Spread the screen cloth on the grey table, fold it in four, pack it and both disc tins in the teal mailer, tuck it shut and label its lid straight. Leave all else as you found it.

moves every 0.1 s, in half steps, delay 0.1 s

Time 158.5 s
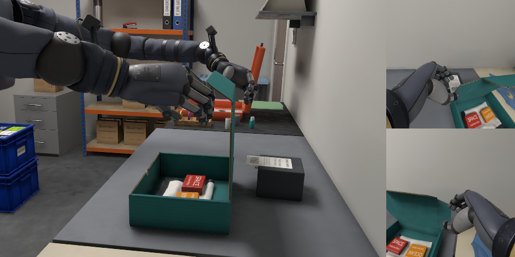C514 R498530407538569562592468479035t515522624i521572625m504572625r487573621l472574609e391485345 L529537508489558419401500514035t515478625i521428625m504428625r487427622l473425609e436509580

R534512486518492519500
R545516479521492523500e577416565
R556520475524490528500e582460568
R552526482519490527500e572500558
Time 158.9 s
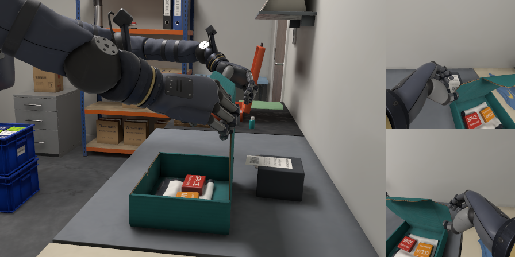C514 R507532404523563575597486482035t515522624i521572625m504572625r487573621l472574609e407469357 L529536509489558419401500514035t515478625i521428625m504428625r487427622l473425609e436509580

R541526488514494520500e554524541
R525514493508498511500
R508506499503500504500
hold
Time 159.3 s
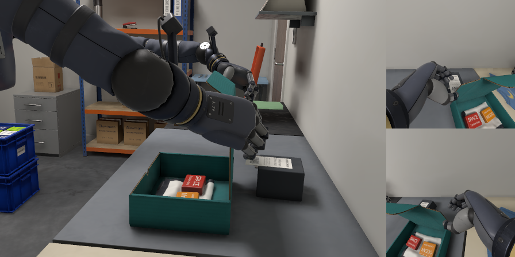C514 R514536401511557581599500486035t515522624i521572625m504572625r487573621l472574609e415473363 L529537508489558419401500514035t515478625i521428625m504428625r487427622l473425609e436509580

R498500500
hold
hold
hold
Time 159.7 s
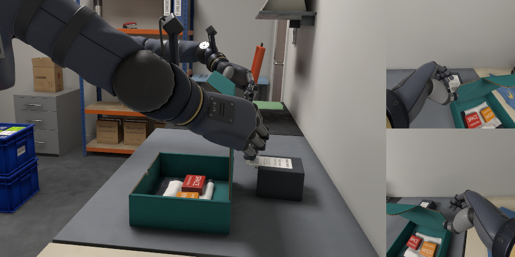C514 R514537402511557581599500486035t515522624i521572625m504572625r487573621l472574609e415473363 L529537508489558419401500514035t515478625i521428625m504428625r487427622l473425609e436509580

R500500500
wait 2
R504512520500496498500 L492512487
R507524539500494498500e515532505 L485522476500498498500
R508526541e508534500 L489526474
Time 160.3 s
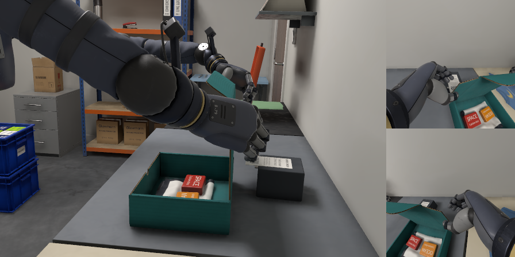C514 R515539406510557581599499488035t515522624i521572625m504572625r487573621l472574609e416476364 L527539506490558419401501513035t515478625i521428625m504428625r487427622l473425609e435510581

R504520532500498500500e504530497 L495520474
R501516528 L495518472
R502516522 L496516476
R501510514 L497510486
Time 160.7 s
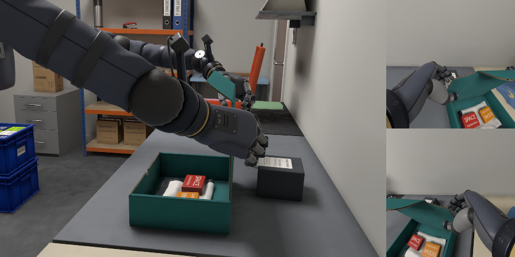C514 R516543412509558581599499489035t515522624i521572625m504572625r487573621l472574609e417480364 L526543501490558419401501513035t515478625i521428625m504428625r487427622l473425609e436512580

hold
hold
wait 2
Rt500504500i500497500m500497500r500496500l500495500 Lt500494500i500504500m500504500r500505500l500504500
Ri500496500m500496500l500494500 Li500505500m500505500
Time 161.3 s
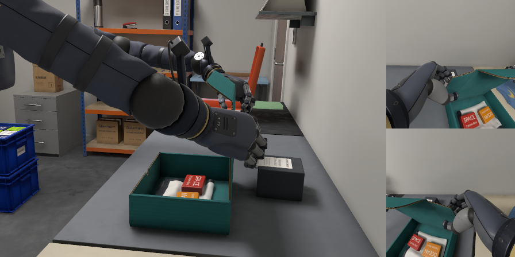C514 R516544413509557581599499489035t515522624i521572625m504572625r487573621l472574609e418481365 L526544500490558419401501513034t515478625i521429625m504428625r487427622l473425609e436513579

Rt500504500i500496500m500496500r500496500 Lt500494500i500505500m500505500r500506500l500505500
Rt500504500i500496500m500496500r500496500l500495500 Lt500495500i500505500m500505500r500506500l500505500
Rt500504500i500496500m500496500r500496500l500495500 Lt500495500i500505500m500505500r500506500l500505500
Rt500504500i500496500m500496500r500496500l500495500 Lt500495500i500505500m500505500r500506500l500505500
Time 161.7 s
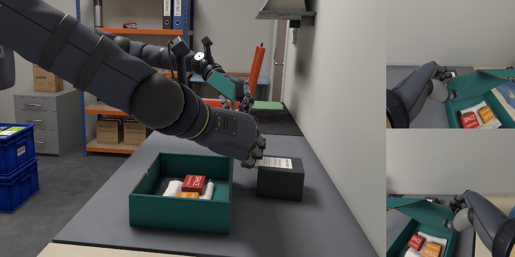C514 R516544413509558581599499489026t515527624i521568625m504568625r487568621l472568609e418481365 L526544500490558419401501513022t515471625i521434625m504434625r487434622l472431609e436512579

Rt500504500i500496500m500496500r500496500l500496500 Lt500495500i500506500m500505500r500506500l500506500
R500500502t500504500i500496500m500496500r500496500l500496500 Lt500495500i500506500m500505500r500506500l500506500
Rt500504500i500496500m500496500r500496500l500496500 Lt500495500i500506500m500506500r500506500l500506500
Rt500504500i500496500m500496500r500496500l500496500 Lt499495500i500506500m500506500r500506500l500506500
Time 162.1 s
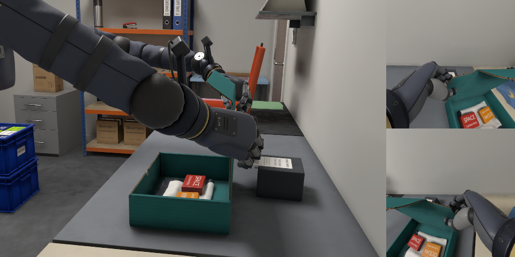C514 R516544413509558581599499489016t515532624i521562625m504562625r487562621l472562609e418481365 L526544500490558419401501513009t516465625i521441626m504441626r487442622l472438609e436512579

Rt499504500i500496500m500496500r500496500l500496500 Lt499495500i500506500m500506500r500505499l500506500
Rt499504500i500495500m500496500r500496500l500496500 Lt500497499i500503499m500501499r500502499l500506500
Rt500499500i500495500m500496500r500496500l500496500 Lt501492497i500504498m500501499r501502499l500505500
Ri500495500m500496500r500496500l500496500 Lt502485494i499506497m500502498
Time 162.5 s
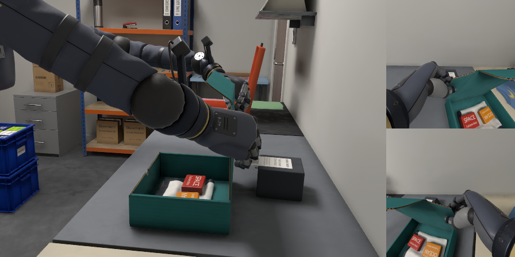C514 R516544413509557581599499489005t515536624i521556625m504557625r487557621l472556609e418481365 L526544500490558419401501513000t515462625i521447626m504446625r487447622l472447610e436513579

Rt500498500i500495500m500495500r500495500 Lt502482493i499508496m500504498
Rm500495500 Li499509496
Rt500506499i500498499m500500499r500496500l500498500 Li499510496m501505498r500503499l500501500
Rt501512497i500496498m500500499
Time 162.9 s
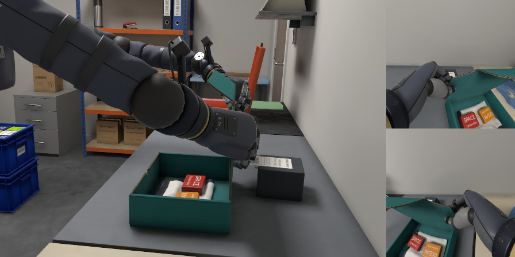C514 R516544413509557581599499489002t515534624i521552626m504552625r487552621l472553609e418481365 L526544500490558419401501513000t515460624i521447625m504446625r488447622l472449610e436513579

Rt502517494i500494496m500499498
Ri499492496r501497499 Lm500504498
Rt501515494i499491496m500497498r501496498l500499500
Rt501514495r501495498
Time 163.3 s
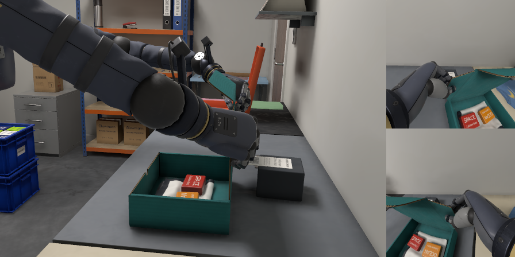C514 R516544413509558581599499489000t515539624i521552625m504553624r487551622l472551609e418481365 L526544500490558419401501513000t515460624i520447625m504446625r487447622l472450610e436513579

Rm500497499r501496498l500499500
R500498498
Rt501515495
hold
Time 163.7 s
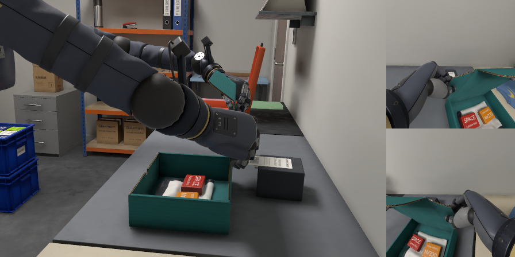C514 R516544413509558581599499489000t515538624i521552625m504552624r488550622l472550609e418481365 L526544500490558419401501513000t515460624i520447625m504447625r487447622l472450610e436513579

hold
hold
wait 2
R498498500500502500500 L498500502500496500500e499490506
R492500501500514502500 L494502501500486502500
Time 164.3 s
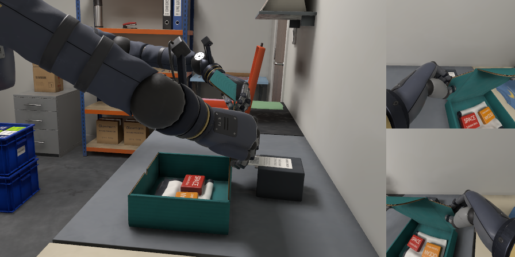C514 R516544413509558581599499489000t515538624i521552625m504552624r488551622l472550609e418481364 L526544500490558419401501513000t515460624i520447625m504447625r487447622l472450610e436512579

R484502503503526504500 L486504503501476506500
R482502503503528504500 L484504501499474506500
R485502505501526506500 L486504501499476504500
R489502504501522506500 L488504500499478506500e498460513
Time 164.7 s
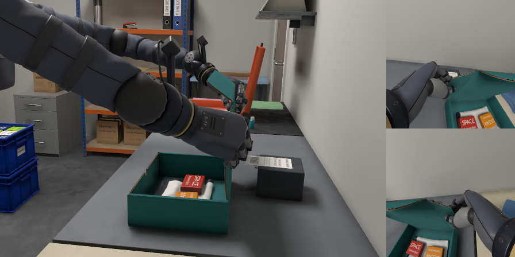C514 R514544413521557580597501474000t515538624i521551625m504552624r487552622l472550609e413481360 L524544500501557418400499498000t515460624i520447625m504446625r487446622l472450610e434505584

R491502506503520504500 L487504498499478506500i500508497r501504498
R491502508503522504500i500493498r501494497 L485504497499478506500
R487502508503524506500e488518488 L485504495499476506500
R486502513503526506500e490522490 L486504492497474507500
